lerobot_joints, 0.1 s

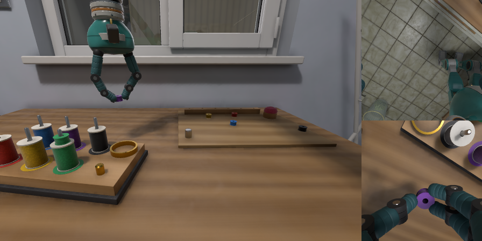R joints 114 56 -80 87 97 -87 -26, 565 -141 127, 0 -1 -100, 12 99 -1, 11, tips 0 -13 145, 12 15 147, -12 15 147. L joints 29 142 20 78 -40 114 -74, 369 380 480, 0 0 -100, 0 -100 0, 126, tips 0 75 145, 12 -74 147, -12 -74 147. Torso joints 390. Base. Head -34 20. Camera 174 -52 196, 78 -53 -34, -56 -83 0
{"right_j1.pos": 114.0, "right_j2.pos": 55.8, "right_j3.pos": -79.6, "right_j4.pos": 87.4, "right_j5.pos": 97.3, "right_j6.pos": -87.2, "right_j7.pos": -26.5, "right_grip.pos": 9, "right_thumb_x.pos": 0.0, "right_thumb_y.pos": -13.1, "right_thumb_z.pos": 145.1, "right_index_x.pos": 11.5, "right_index_y.pos": 15.3, "right_index_z.pos": 146.5, "right_middle_x.pos": -11.5, "right_middle_y.pos": 15.2, "right_middle_z.pos": 146.5, "left_j1.pos": 28.7, "left_j2.pos": 142.4, "left_j3.pos": 20.4, "left_j4.pos": 77.6, "left_j5.pos": -39.8, "left_j6.pos": 114.5, "left_j7.pos": -73.8, "left_grip.pos": 100, "left_thumb_x.pos": 0.0, "left_thumb_y.pos": 75.1, "left_thumb_z.pos": 145.4, "left_index_x.pos": 11.5, "left_index_y.pos": -74.1, "left_index_z.pos": 146.5, "left_middle_x.pos": -11.5, "left_middle_y.pos": -74.1, "left_middle_z.pos": 146.5, "t1.pos": 390.0, "forward.pos": 0.0, "left.pos": 0.0, "turn_left.pos": 0.0, "pan.pos": -34.0, "tilt.pos": 19.9}

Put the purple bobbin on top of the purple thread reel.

{"right_j1.pos": 115.8, "right_j2.pos": 49.1, "right_j3.pos": -78.8, "right_j4.pos": 85.3, "right_j5.pos": 97.1, "right_j6.pos": -88.3, "right_j7.pos": -17.6, "right_grip.pos": 0, "right_thumb_x.pos": 0.0, "right_thumb_y.pos": -3.6, "right_thumb_z.pos": 141.2, "right_index_x.pos": 11.5, "right_index_y.pos": 8.0, "right_index_z.pos": 144.2, "right_middle_x.pos": -11.5, "right_middle_y.pos": 7.8, "right_middle_z.pos": 144.2, "left_j1.pos": 28.7, "left_j2.pos": 142.3, "left_j3.pos": 20.4, "left_j4.pos": 77.6, "left_j5.pos": -39.8, "left_j6.pos": 114.5, "left_j7.pos": -73.8, "left_grip.pos": 100, "left_thumb_x.pos": 0.0, "left_thumb_y.pos": 75.2, "left_thumb_z.pos": 145.4, "left_index_x.pos": 11.5, "left_index_y.pos": -74.1, "left_index_z.pos": 146.5, "left_middle_x.pos": -11.5, "left_middle_y.pos": -74.1, "left_middle_z.pos": 146.5, "t1.pos": 390.0, "forward.pos": 0.0, "left.pos": -0.1, "turn_left.pos": 0.0, "pan.pos": -33.9, "tilt.pos": 19.9}
